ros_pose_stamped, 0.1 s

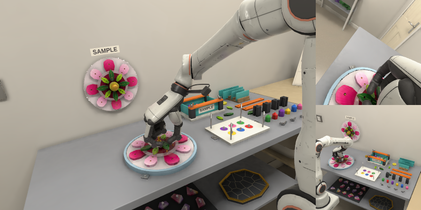R 489 116 51, 0 0 -100, 12 99 0, 6, tips 24 46 155, 26 84 157, 9 64 89, -15 60 80, -31 60 72. Base. Camera -64 338 426, 88 -34 -34, -39 -91 -11
pose: {position: {x: 0.4885, y: 0.1158, z: 0.0512}, orientation: {x: -0.060, y: -0.998, z: 0.002, w: 0.002}}
gripper: {position: 0.0065}
thumb: {thumb_x: 0.0242, thumb_y: 0.0465, thumb_z: 0.1549}
index: {index_x: 0.0257, index_y: 0.0844, index_z: 0.1566}
middle: {middle_x: 0.0093, middle_y: 0.0642, middle_z: 0.0889}
ring: {ring_x: -0.0145, ring_y: 0.0604, ring_z: 0.0797}
little: {little_x: -0.0315, little_y: 0.0598, little_z: 0.0723}
base: {forward: 0.0000, left: 0.0000, turn_left: 0.000}

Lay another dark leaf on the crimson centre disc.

pose: {position: {x: 0.4882, y: 0.1158, z: 0.0446}, orientation: {x: -0.068, y: -0.998, z: 0.002, w: 0.002}}
gripper: {position: 0.0000}
thumb: {thumb_x: 0.0247, thumb_y: 0.0531, thumb_z: 0.1523}
index: {index_x: 0.0266, index_y: 0.0787, index_z: 0.1539}
middle: {middle_x: 0.0093, middle_y: 0.0642, middle_z: 0.0888}
ring: {ring_x: -0.0148, ring_y: 0.0608, ring_z: 0.0796}
little: {little_x: -0.0309, little_y: 0.0597, little_z: 0.0722}
base: {forward: 0.0000, left: 0.0001, turn_left: 0.000}
